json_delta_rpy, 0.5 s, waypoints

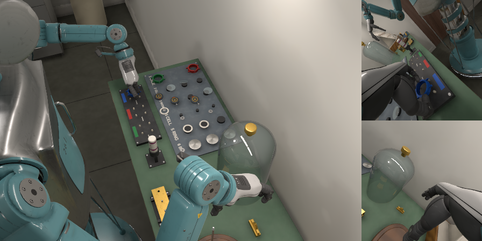R 478 -284 218, 0 0 -100, 100 0 0, 96, tips 15 -12 123, 21 106 124, 4 106 125. L 363 336 18, 9 0 -100, -4 100 0, 23, tips 17 -21 106, 16 -73 108, 6 -45 66. Base. Camera 261 -584 955, 18 61 -77, 94 -33 -4

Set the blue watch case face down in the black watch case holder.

{"right": {"position": {"x": 0.7, "y": 0.3, "z": -0.3}}, "left": {"position": {"x": 0.0, "y": 0.0, "z": -12.0}, "rotation": {"roll": -0.2, "pitch": 0.9, "yaw": -1.2}, "grip": 0.09, "thumb": {"thumb_x": 0.0, "thumb_y": -2.9, "thumb_z": -0.9}, "index": {"index_x": 1.1, "index_y": 5.0, "index_z": -1.1}, "middle": {"middle_x": 0.0, "middle_y": 0.1, "middle_z": -0.3}}, "base": {"forward": -0.2, "left": 0.7, "turn_left": 0.0}}
